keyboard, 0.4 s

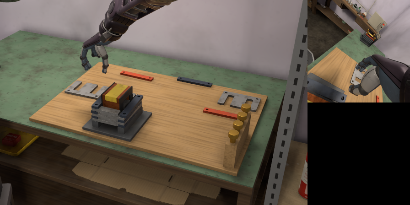R -160 549 1116, 3 100 -2, -87 4 49, 45, tips 12 10 104, 20 68 105, 5 68 105, -8 34 56, -18 33 50. Base. Camera 700, 1 51 86, 100 -1 0

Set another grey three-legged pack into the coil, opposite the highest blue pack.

> a4 f7 w6 k3 e11 l4
